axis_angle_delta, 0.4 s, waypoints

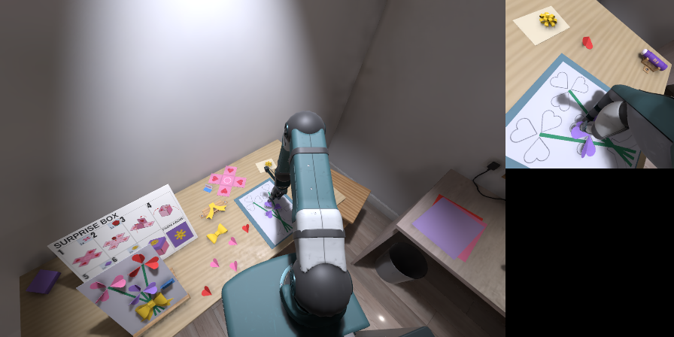R 509 -87 43, -9 58 -81, 19 -79 -58, 0, tips 15 41 124, 16 52 126, 7 45 63. Base. Camera 13 152 962, 61 -17 -78, -28 -96 0

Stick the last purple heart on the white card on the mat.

position: 0.1 0.0 -2.3; rotation: -0.74 -0.61 -0.30 0.1; thumb: 0.1 0.7 -0.2; index: 0.1 -0.7 -0.2; middle: 0.0 0.0 0.0
base: 0.0 0.0 0.0
